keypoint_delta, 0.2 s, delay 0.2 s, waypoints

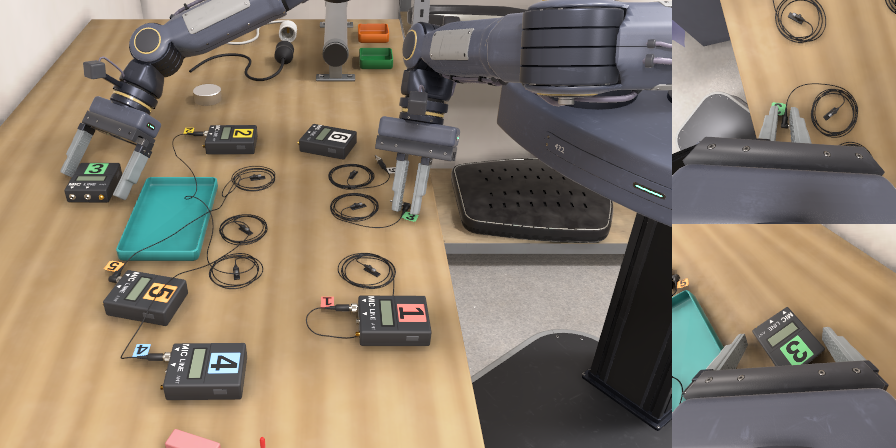R -372 567 917, -40 68 -61, -83 0 55, 110. L 102 570 850, -16 88 -44, -94 0 33, 17. Camera 586, 0 58 81, 100 0 0

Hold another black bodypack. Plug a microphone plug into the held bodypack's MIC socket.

R499500501463498525539499473 L500499501515500495484500506
